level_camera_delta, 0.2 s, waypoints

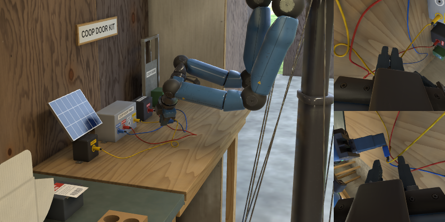R 19 585 2169, -20 72 -67, -13 65 75, 33. L -20 636 2092, -16 79 59, -29 -61 74, 7. Base. Camera 732, 0 27 96, 100 1 0

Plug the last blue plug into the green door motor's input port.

R500508476493498499500 L496494499510514508493 B500500500
